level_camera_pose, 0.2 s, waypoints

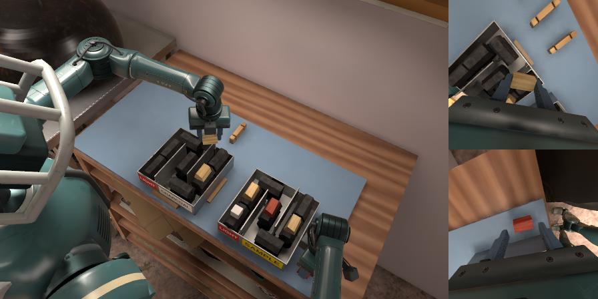R 234 881 292, 0 100 0, -64 0 -77, 62. L -32 794 641, -1 99 12, 100 0 8, 45. Base. Camera 944, 1 80 60, 100 -1 0
R558720323500600500436500423062 L492698410499599512600500508045 B500500500

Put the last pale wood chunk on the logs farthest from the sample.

L486697410496599512597501524040
